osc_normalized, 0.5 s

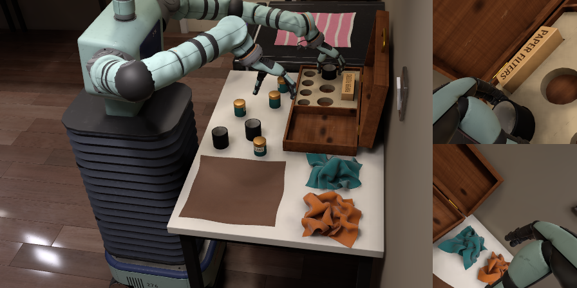R 524 -199 296, 0 0 -100, 100 0 0, 81, tips 13 -10 103, 18 89 104, 3 90 105. L 635 318 51, 0 0 -100, -100 -1 0, 58, tips 13 -3 105, 18 -74 106, 3 -74 106. Base. Camera 738 -1367 1087, -25 74 -62, 97 24 -10

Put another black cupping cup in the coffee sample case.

[0.000, 0.000, 0.000, 0.000, 0.000, 0.000, -1.00, 0.000, 0.000, 0.000, 0.000, 0.000, 0.000, 0.000, 0.000, 0.000, -0.026, -0.038, 0.300, 0.000, 0.000, 0.000, -0.45, 0.000, 0.000, 0.000, 0.000, -0.009, 0.000, 0.000, 0.000, 0.000, 0.000, 0.000, 0.000]
